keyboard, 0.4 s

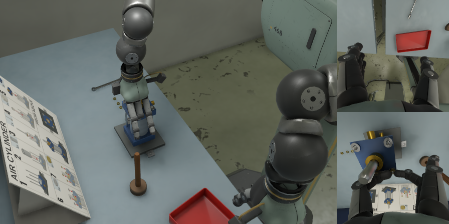R -72 842 801, 0 100 0, 43 0 -90, 4, tips 0 -12 129, 23 85 143, 0 10 131, -23 80 144. L 194 656 336, 0 100 0, -47 0 88, 126, tips 0 76 145, 23 -74 147, 0 -74 147, -23 -74 147. Base. Camera 996, 3 72 69, 100 -4 0

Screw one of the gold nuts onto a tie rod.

R> s1 q30 z4 thumb 0 -4 1 middle 0 6 1 ring 0 1 0
